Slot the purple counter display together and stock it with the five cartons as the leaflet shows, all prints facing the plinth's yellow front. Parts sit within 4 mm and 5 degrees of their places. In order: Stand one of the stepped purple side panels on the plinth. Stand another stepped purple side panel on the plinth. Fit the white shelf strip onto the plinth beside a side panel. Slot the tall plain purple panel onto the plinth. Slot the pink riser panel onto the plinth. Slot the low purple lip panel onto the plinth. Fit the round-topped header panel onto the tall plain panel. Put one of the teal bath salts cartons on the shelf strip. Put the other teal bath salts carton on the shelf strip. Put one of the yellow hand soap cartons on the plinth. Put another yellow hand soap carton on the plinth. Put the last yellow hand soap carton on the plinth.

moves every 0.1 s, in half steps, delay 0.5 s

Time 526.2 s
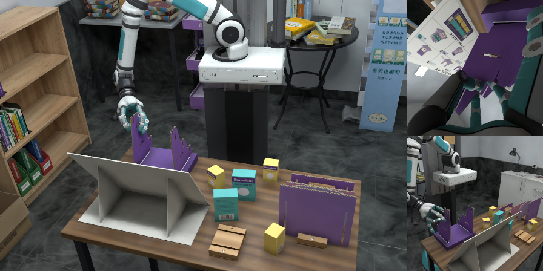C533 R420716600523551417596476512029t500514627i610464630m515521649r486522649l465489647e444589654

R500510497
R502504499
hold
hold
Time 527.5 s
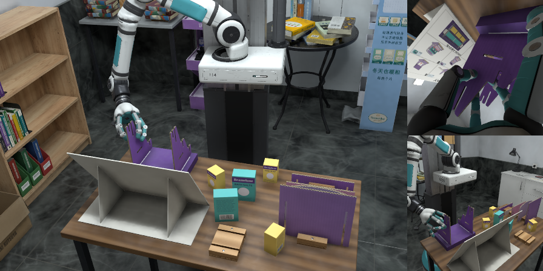C533 R417722598526557422595469509035t500491645i610464630m519528648r481528648l465489647e441594651

hold
R507484517
R513470532
R515462543
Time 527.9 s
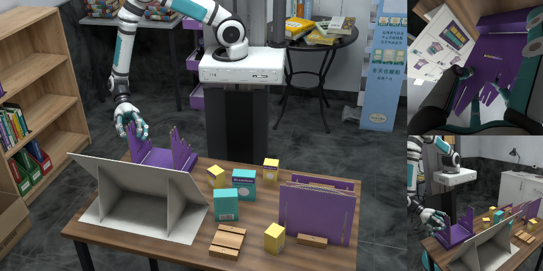C533 R417722598526557422595469509043t500489647i610464630m523531647r478531647l465489647e441594651

R516460545
R517458549
R525460551
R554476553
R580494552
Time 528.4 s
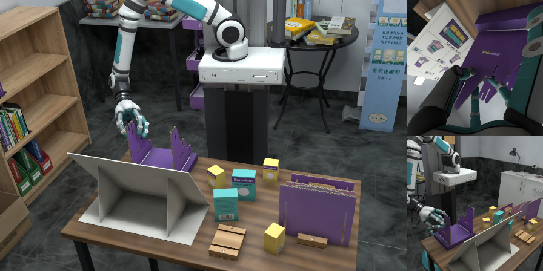C533 R418719601526557422595469509043t500490647i610464630m523532647r478531647l465489647e443591653

R579504543
R559506529
R532504514
hold
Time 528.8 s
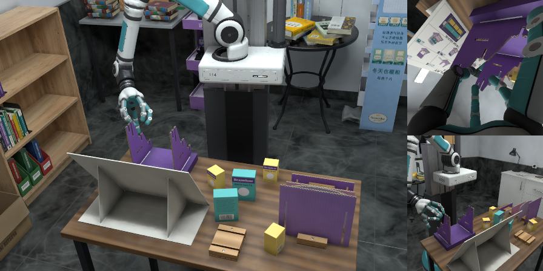C533 R423710613525557422595469508043t500490647i610464630m523532647r478531647l465489647e450581661

hold
hold
hold
Rt500491500m494492499r506492500
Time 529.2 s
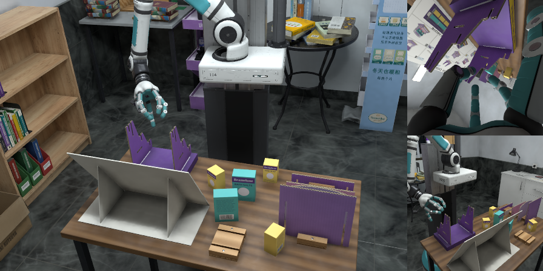C533 R437711620525556421595469508043t500490647i610464630m523532647r478531647l465489647e453579666

Rt500488500m495493501r505493501
Rm495493501r505493501
Rm495492500r506492499
Rm495493499
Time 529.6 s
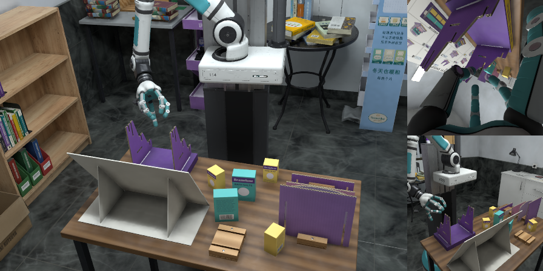C533 R438711621526556422595469509043t500490647i610464630m523532647r478531647l465489647e453579666

hold
hold
hold
hold
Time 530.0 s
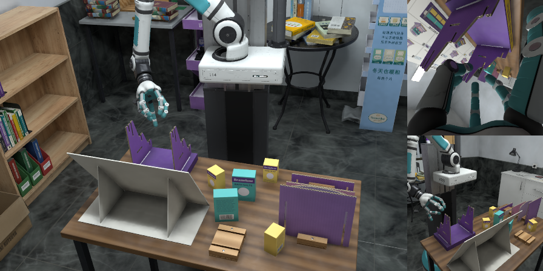C533 R438711621526556422595469509037t500478647i610464630m517524648r483523648l465489647e453579666

B497500500
B487501500
B472502500
B458503500
B448504500
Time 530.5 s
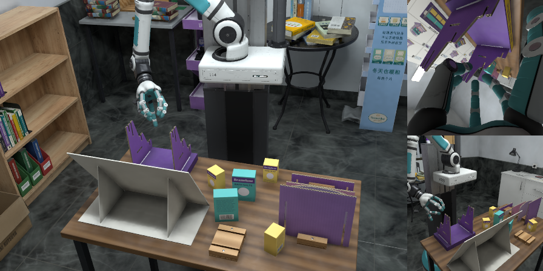C533 R438711621526556422595469509030t500478647i610464630m513519647r487519647l465489647e453579666

B442504500
B440504500
B442504500
B448504499
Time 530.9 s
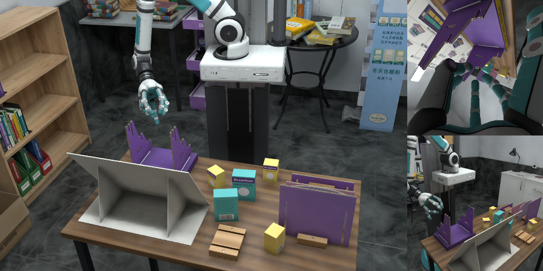C533 R441711631526557422595469509030t500478647i610464630m513518647r487519647l465489647e456579676

B457503499
B469502500
B484501500
hold
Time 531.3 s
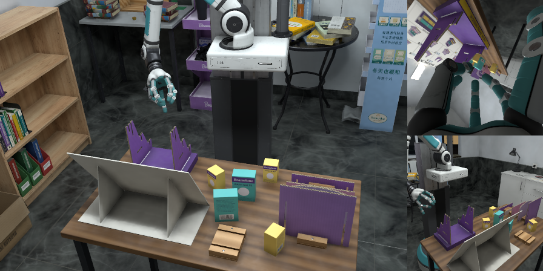C533 R448711655526556422595469509030t500478647i610464630m513518647r487519647l465489647e462579700

hold
hold
hold
hold
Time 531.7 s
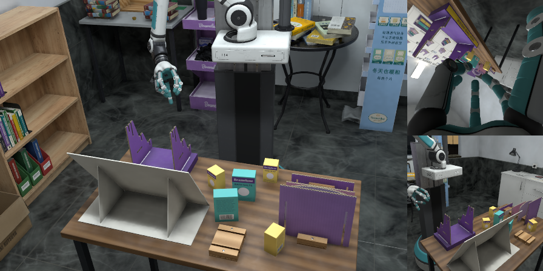C533 R451711670526556421595469509030t500478647i610464630m513518647r487519647l465489647e466579714

hold
hold
R503500498498498501500
R512500486497490507500
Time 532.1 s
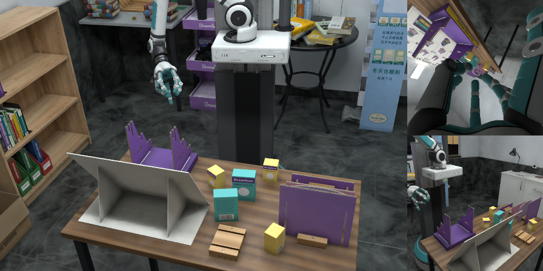C533 R451711668526557422595469509030t500478647i610464630m513518647r487519647l465489647e466579714

R524500471494480516500
R540502453489466527500
R553504439487456534500
R557504431484450536500
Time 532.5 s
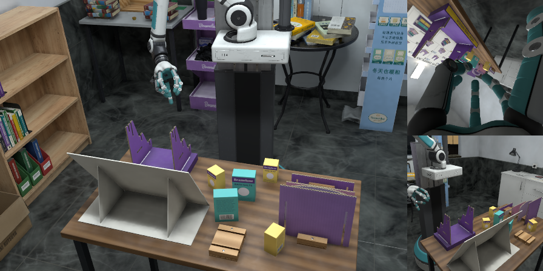C533 R451711669526556422595469509030t500478647i610464630m513518647r487519647l465489647e466579714

R558504430482450537500
R560504432479450536500
R558504433479450536500
R558504433478450535500
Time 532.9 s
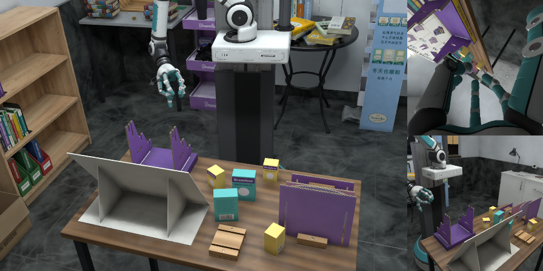C533 R459712660534556425594487533030t500478647i610464630m513518647r487519647l465489647e466579706

R558502433478450535500
R559502434477450533500
R559502434475450534500
R559504434474450533500
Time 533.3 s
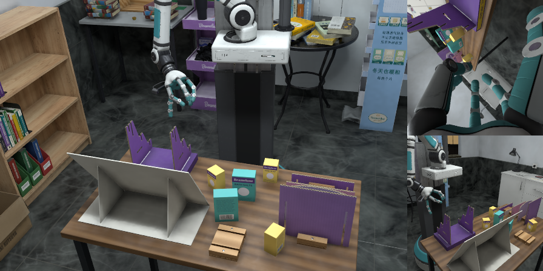C533 R472713645546557432574518565030t500478647i610464630m513518647r487519647l465489647e467579693

R558504433474450533500
R559504434473450531500
R559502434471450532500
R558502436470452531500
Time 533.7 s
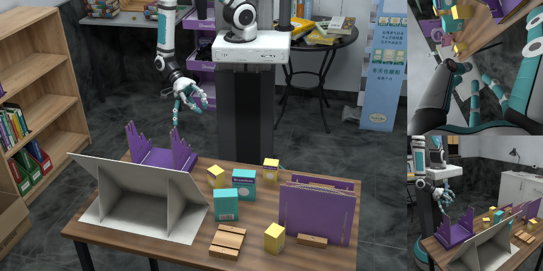C533 R485714630555559441537545581030t500478647i610464630m513518647r487519647l465489647e473578678

R558502436469452529500
R559504437471450528500
R559504437469450529500
R557502438468450527500
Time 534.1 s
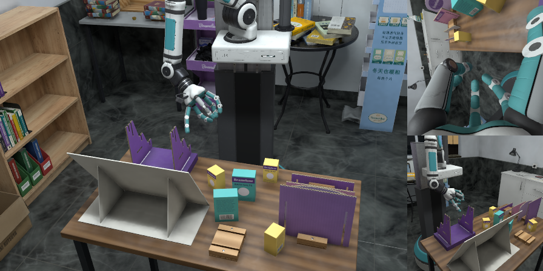C533 R497715616561563452493565576030t500478647i610464630m513518647r487519647l465489647e481579665

R557502438467450526500
R557502438467450526500
R557504438467452526500
R557504438467452526500
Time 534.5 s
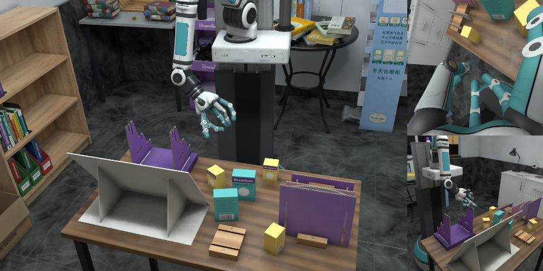C533 R508717604563566460458573554030t500478647i610464630m513518647r487519647l465489647e488579657

R558504440467450526500
R558504440467450526500
R558506440467450523500
R558506440467450523500
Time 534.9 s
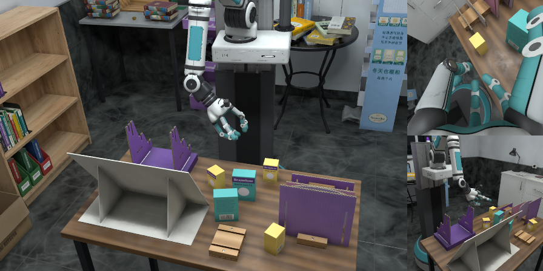C533 R521718590563570467430570515030t500478647i610464630m513518647r487519647l465489647e498581649

R557506441466450524500
R555510440467450523500
R551514440467448523500
R541524440469448522500
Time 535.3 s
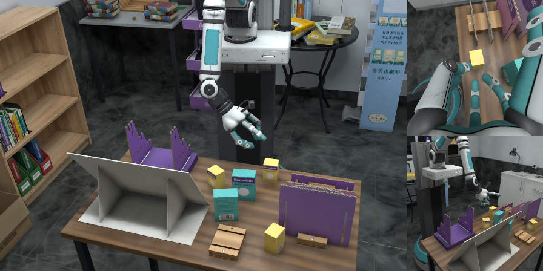C533 R533719577561575473421554471030t500478647i610464630m513518647r487519647l465489647e508583642

R534536440470448521500
R528558442473452517500
R527574447478458513500
R525568466486476508500
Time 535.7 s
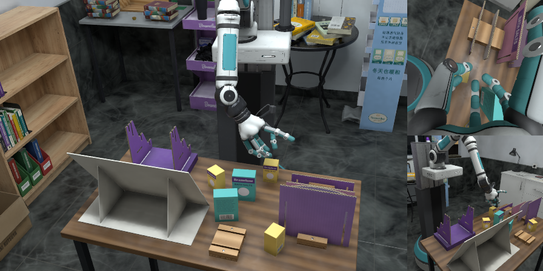C533 R546722563557579477433529432030t500478647i610464630m513518647r487519647l465489647e517588636

R523550484495492503500
R515524497
hold
hold
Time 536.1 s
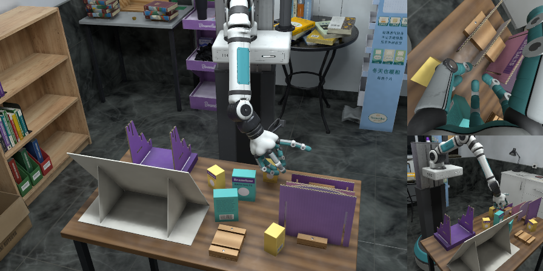C533 R554735549553583482465503407030t500478647i610464630m513518647r487519647l465489647e524604626

R497498502
hold
hold
hold
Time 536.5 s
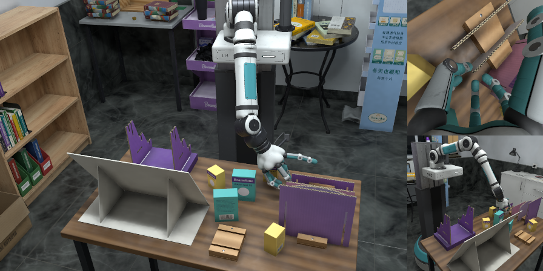C533 R557742547553583483468500405030t500478647i610464630m513518647r487519647l465489647e526611623

R495498503
hold
R498496504
R500496503
hold
R501500502499500498500
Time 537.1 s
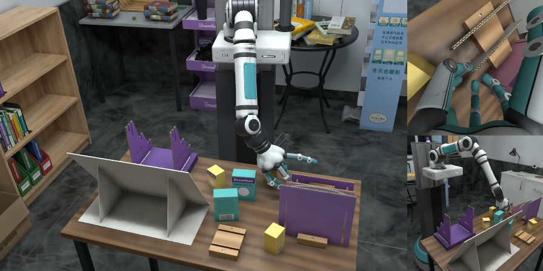C533 R557742547553583482468500405030t500478647i610464630m513518647r487519647l465489647e526611623

R503504500
R509512499
R515520497
R517524496
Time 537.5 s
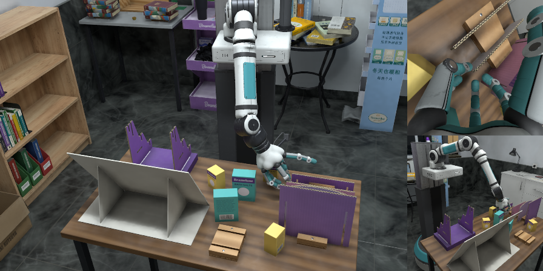C533 R557742547553583482468500405030t500478647i610464630m513518647r487519647l465489647e526611623

R513518498
R507510500
hold
R500500503
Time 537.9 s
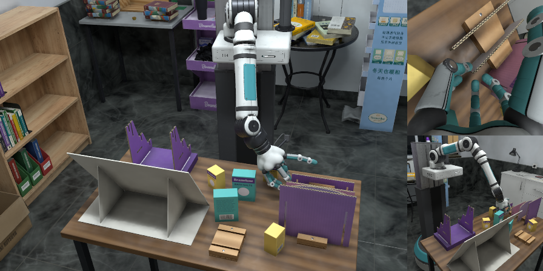C533 R558743546553583482468500405030t500478647i610464630m513518647r487519647l465489647e526612622

hold
hold
Rt500514498m495494500r504493500
Rt500518495
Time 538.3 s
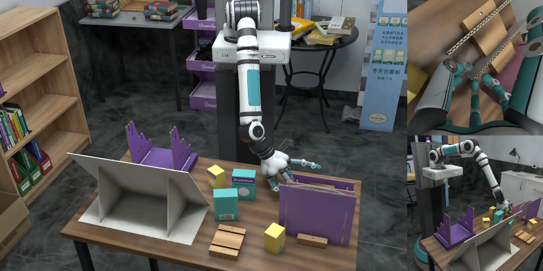C533 R561748545553583482468500405030t500478647i610464630m513518647r487519647l465489647e528616621

Rt500519493m495494500r505494500
Rt500520489m496493499r505494499
Rt500520489m496493499r505494499
Rm496493499r504493499
Rt500519488m497493499r504493499
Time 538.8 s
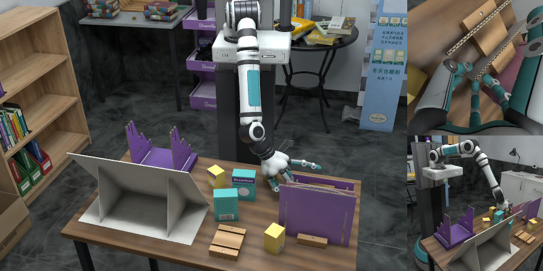C533 R561748545553583482468500405021t500484646i610464630m512516647r488516647l465489647e528616621

Rt500521485m498492499r503492499
Rm498489497r502491498
Rr503489496
hold
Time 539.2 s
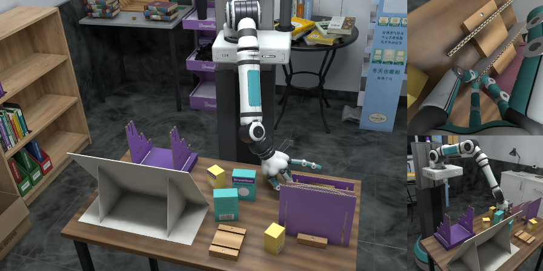C533 R561748546553583482468500405006t500497643i610464630m508513648r492513648l465489647e528616621

hold
R501486494499506506500
R504476495501512512500
R508466494503516515500
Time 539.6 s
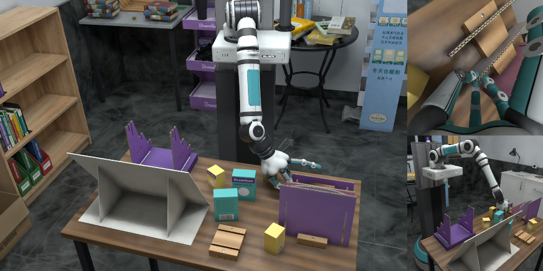C533 R561748546553583482468500405005t500498644i610464630m508513651r493512651l465489647e528616621

R508464494503516515500
R507466495503514515500
R507470495502514513500
R505472497501512512500
R505472497501510512500
